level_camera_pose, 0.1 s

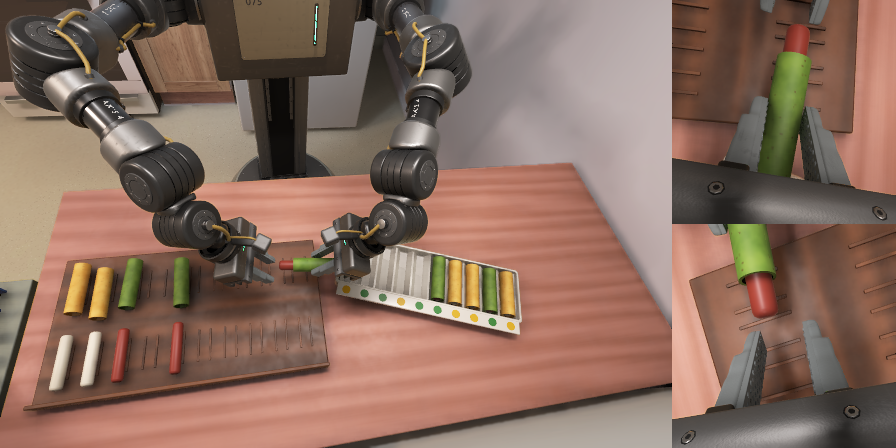R -71 643 251, 50 87 2, 4 0 -100, 31. L 29 634 264, -57 82 -2, -4 0 100, 27. Base. Camera 725, 9 87 49, 99 -10 0
R482661313550587502504500400031 L507658316443582498496500600027 B500500500

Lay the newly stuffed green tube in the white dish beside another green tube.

R484661311550587502504500400031 L507658316443582498496500600024
